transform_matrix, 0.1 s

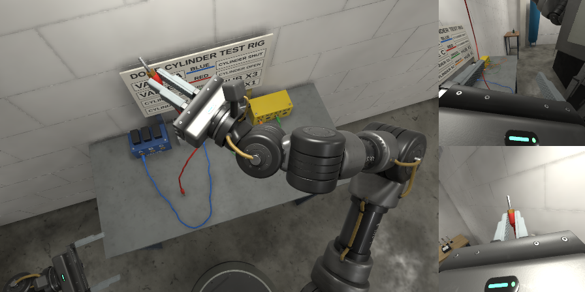R 587 -243 1642, 96 28 6, 29 -96 0, 13. L 488 94 1242, -27 -96 -10, -91 28 -30, 110. Base. Camera 309 -160 2052, 28 -20 -94, -62 -79 -1
right matrix: -0.057 0.285 0.957 0.587 -0.014 -0.958 0.285 -0.243 0.998 0.003 0.059 1.642; gripper: 0.013
left matrix: -0.320 -0.909 -0.266 0.488 -0.014 0.285 -0.958 0.094 0.947 -0.303 -0.104 1.242; gripper: 0.110
base: 0.000 0.000 0.000

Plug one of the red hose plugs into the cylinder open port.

right matrix: 0.009 0.226 0.974 0.577 0.001 -0.974 0.226 -0.276 1.000 -0.001 -0.009 1.595; gripper: 0.000
left matrix: -0.321 -0.909 -0.266 0.488 -0.013 0.285 -0.958 0.094 0.947 -0.304 -0.103 1.242
